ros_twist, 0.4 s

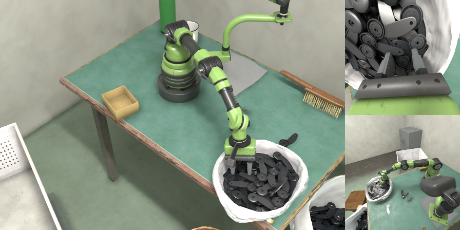R 461 187 48, 28 8 -96, -21 -97 -15, 43. Camera 1303 -21 1165, -70 -1 -71, 3 100 -4

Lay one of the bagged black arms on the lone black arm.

twist: {linear: {x: 0.000, y: -0.001, z: 0.001}, angular: {x: 0.00, y: 0.00, z: 0.00}}
gripper: {position: 0.002}
